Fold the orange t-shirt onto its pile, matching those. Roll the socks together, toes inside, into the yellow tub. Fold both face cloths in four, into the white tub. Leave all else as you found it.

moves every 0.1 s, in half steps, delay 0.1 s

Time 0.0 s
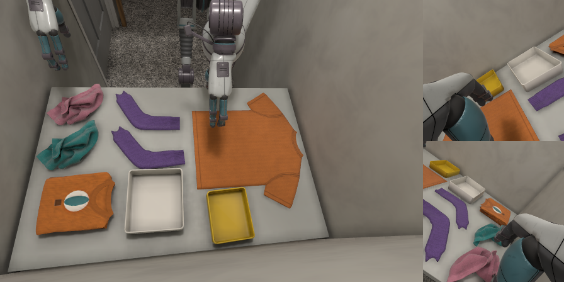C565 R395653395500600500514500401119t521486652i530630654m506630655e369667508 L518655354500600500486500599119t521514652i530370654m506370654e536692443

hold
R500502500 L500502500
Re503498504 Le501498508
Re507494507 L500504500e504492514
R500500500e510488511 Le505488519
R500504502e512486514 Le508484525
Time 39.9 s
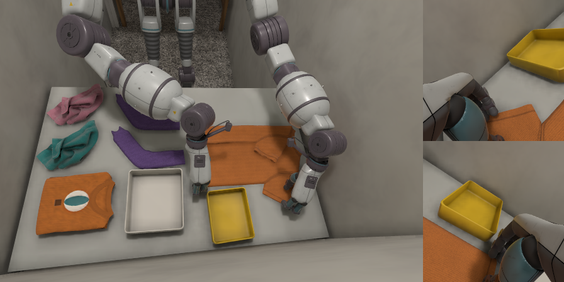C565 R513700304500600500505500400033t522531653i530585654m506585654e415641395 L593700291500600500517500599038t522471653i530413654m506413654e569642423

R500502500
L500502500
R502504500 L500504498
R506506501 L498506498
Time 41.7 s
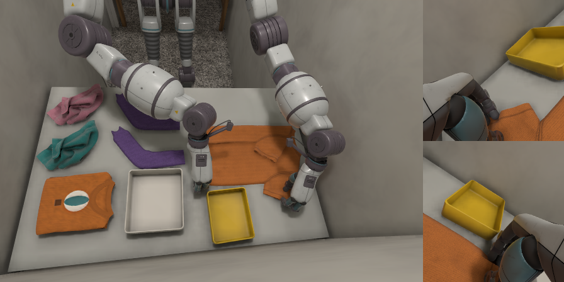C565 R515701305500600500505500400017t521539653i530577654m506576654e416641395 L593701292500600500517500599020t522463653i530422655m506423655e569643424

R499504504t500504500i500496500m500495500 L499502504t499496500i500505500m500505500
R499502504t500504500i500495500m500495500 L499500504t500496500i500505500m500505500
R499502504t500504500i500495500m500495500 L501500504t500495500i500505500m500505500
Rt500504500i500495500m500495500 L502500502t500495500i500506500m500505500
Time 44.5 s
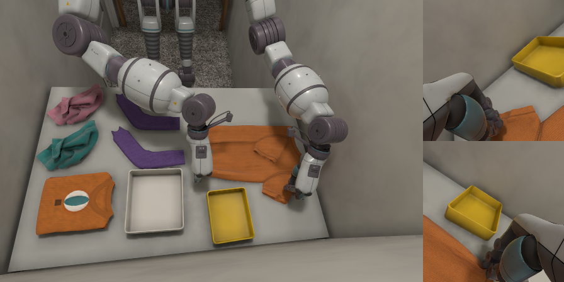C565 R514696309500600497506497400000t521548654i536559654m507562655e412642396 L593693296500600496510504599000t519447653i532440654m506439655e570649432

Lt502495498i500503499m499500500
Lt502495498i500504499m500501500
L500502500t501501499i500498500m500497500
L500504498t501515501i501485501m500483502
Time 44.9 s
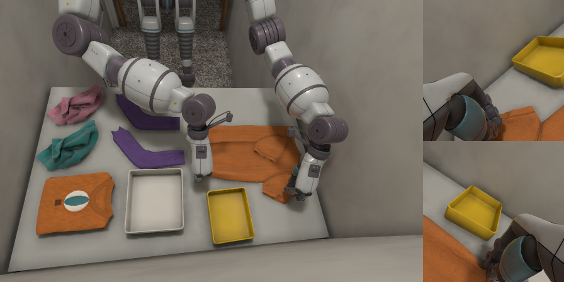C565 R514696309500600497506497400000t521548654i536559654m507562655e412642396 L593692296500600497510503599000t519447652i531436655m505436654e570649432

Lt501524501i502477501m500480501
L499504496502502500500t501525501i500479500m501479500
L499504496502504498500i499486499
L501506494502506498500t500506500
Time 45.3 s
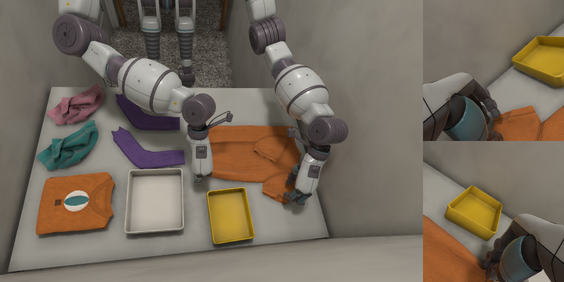C565 R514696309500600497506497400000t521548654i536559654m507562655e412642396 L593693296500600497510503599027t520465653i532418655m505418655e570649431

L501506494502506500500i499498500
L501506494502504500500
L501506494502504500500t501499500i499501500
L501504494
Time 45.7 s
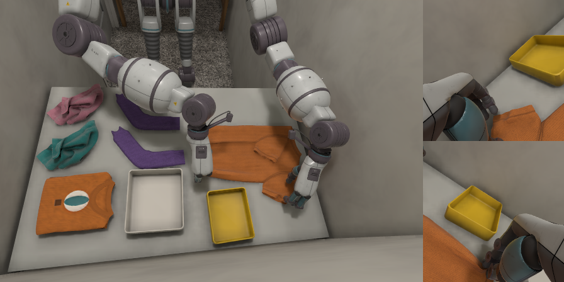C565 R514696309500600497506497400000t521548654i536559654m507562655e412642396 L593694295500600499515501599046t520475653i531409655m506409655e570646429

L501502496502502500500
L500504498
L500504498500502500500
L500502500
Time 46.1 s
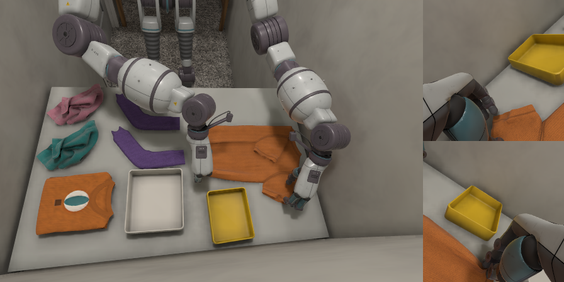C565 R514696309500600497506497400000t521548654i536559654m507562655e412642396 L594695294500600500516500599045t521474653i530409655m506409655e570644427

hold
hold
L496504497
L493508495
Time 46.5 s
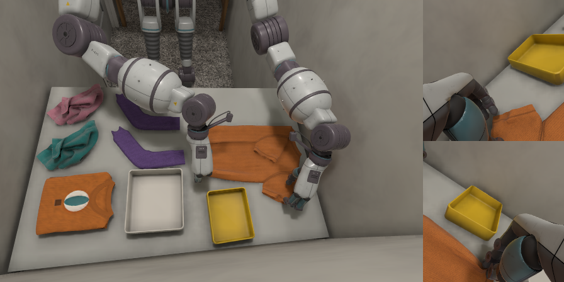C565 R514696309500600497506497400000t521548654i536559654m507562655e412642396 L594695294500600499517501599045t521474653i530409655m506409655e570644427

L487512492
L487516492
L491520495
L498520500
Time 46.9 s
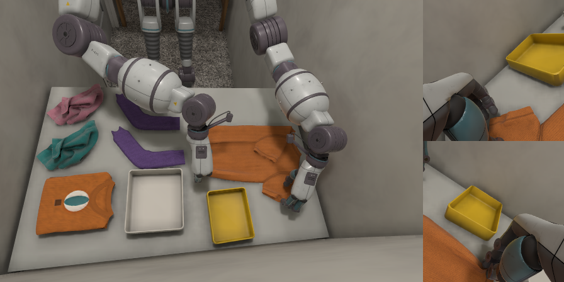C565 R514696309500600497506497400000t521548654i536559654m507562655e412642396 L591697293500600500517500599045t521474653i530409655m506409655e569644426

L500518500
L500514500
L500508500
hold
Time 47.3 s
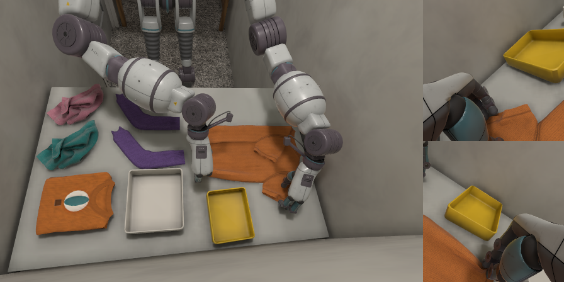C565 R514696309500600497506497400000t521548654i536559654m507562655e412642396 L591701292500600500517501599045t521474653i530409655m506409655e568644425

hold
L500502500
L500504500
L500504500
hold
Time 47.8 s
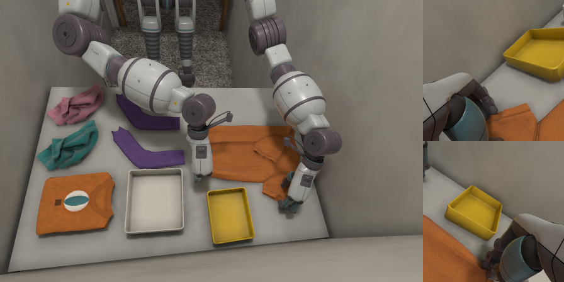C565 R514696309500600497506497400000t521548654i536559654m507562655e412642396 L591702292500600500517501599045t521474653i530409655m506409655e568644425

hold
L500504500
Lm500501499
L500504500
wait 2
Lt500501501
L500504500m500499501
L500506500
L500508500
Lm499499500
hold
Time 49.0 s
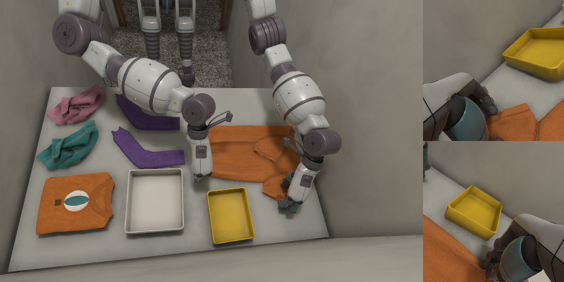C565 R514696309500600497506497400000t521548654i536559654m507562655e412642396 L591702292500600500517500599044t521474654i530409655m506410654e568644425

L500508500500500500500
hold
Lt500496500i500503500m501503500
L502508502t500494500i500505500m501504500
L501508504i500505500m500504500
L501508504t500494499i500505500m500504500
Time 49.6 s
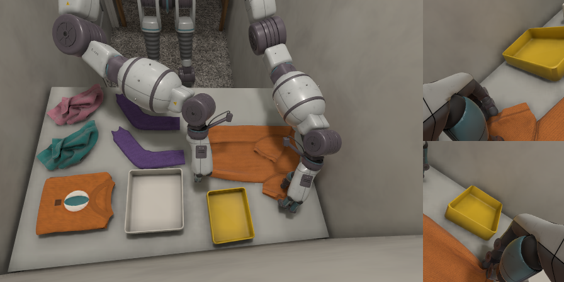C565 R514696309500600497506497400000t521548654i536559654m507562655e412642396 L591702293500600500517500599038t521471654i530413655m506413654e568644425

L502508502t500494499i500505500m500504500
L502506502i500505500m500504501
L501506504t500497500i500505500m500504500
Lt500497500i500505500m500504500
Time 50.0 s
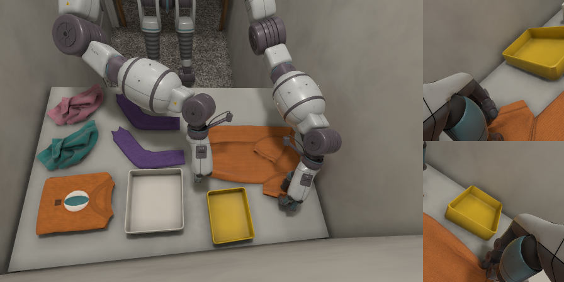C565 R514696309500600497506497400000t521548654i536559654m507562655e412642396 L591702293500600500517500599028t521466653i530419655m506417654e568645426

L501506504i500505500m500505500
L501506504t500497500i500505500
L501506504t500497500i500505500m500504500
L501504504t500497501i500505500m500504501
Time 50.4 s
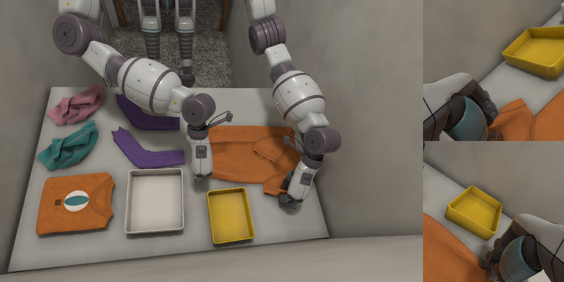C565 R514696309500600497506497400000t521548654i536559654m507562655e412642396 L591702294500600500517500599019t521463653i530425655m506423654e568646427

L501504504t500497501i500506500m500504501
L501506504t500496500i500506500m500505500
L501506504t500494500i500506500m500505500
L501506504t500494500i500506500m500505500
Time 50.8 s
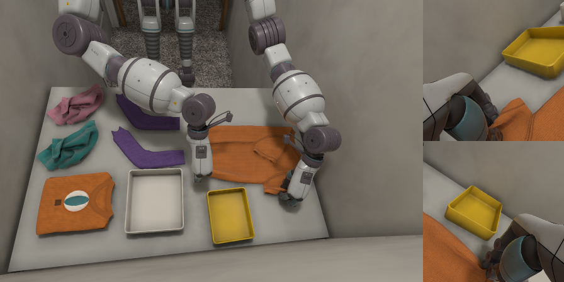C565 R514696309500600497506497400000t521548654i536559654m507562655e412642396 L592702295500600500517500599009t521459654i530432655m506428655e569646428

Lt500494500i500506499m500505500
Lt500493500m500505500
Lt500497499m500505500
Lt500495499i500503499m500503500
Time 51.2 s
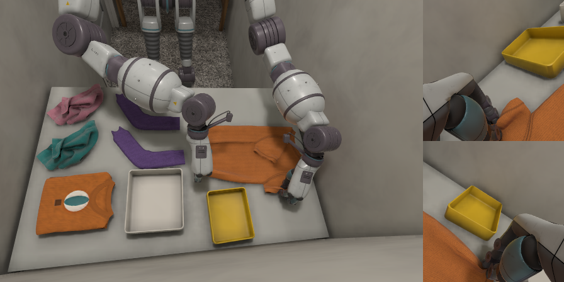C565 R514696309500600497506497400000t521548654i536559654m507562655e412642396 L592702295500600500517500599000t521456655i530435655m506435655e569647428

Lt501485495i499511496m500504498
Lt503475491i499517493m501506496
Lt504467487i498522491m501508495
hold
hold
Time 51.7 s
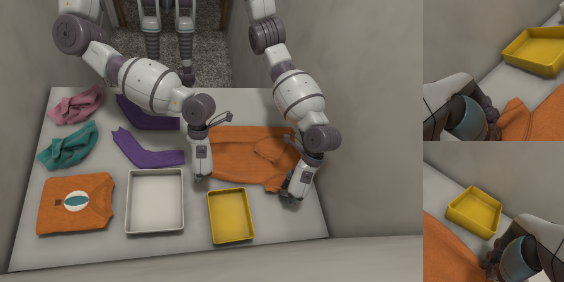C565 R514696309500600497506497400000t521548654i536559654m507562655e412642396 L592702295500600500517500599000t521454654i532437655m506437654e569647428

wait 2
L500500502
L499492504498498500500
L501482506498494500500
L501472510498494502500
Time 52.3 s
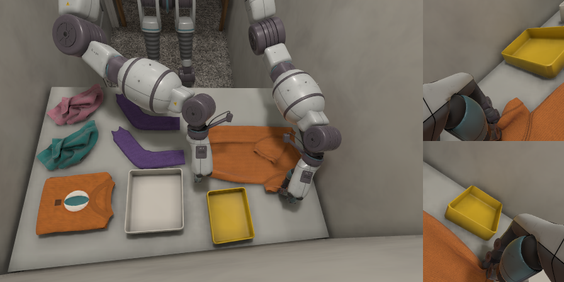C565 R514696309500600497506497400000t521548654i536559654m507562655e412642396 L592702296500600500517500599000t521455654i532437655m506437654e569648429

L498468512496494501500
L499472510496494499500
L499478508498494500500
L499484504
